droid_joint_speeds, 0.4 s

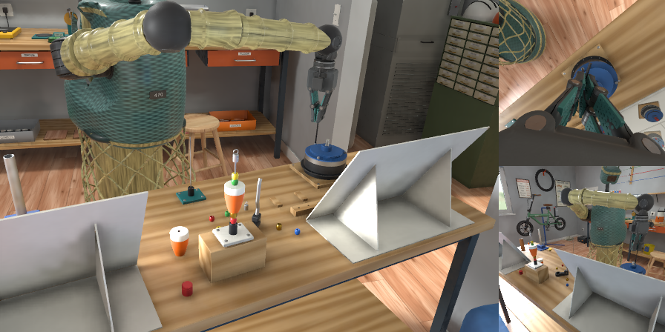R joints 109 -7 82 83 109 83 -30, 612 353 183, 0 0 -100, 89 46 1, 3. Torso joints 555. Camera 1502 -578 613, -72 54 -44, 58 81 5

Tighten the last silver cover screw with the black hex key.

[0.20, -0.02, -0.20, 0.06, 0.22, -0.21, 1.93, 1.00, -0.001]
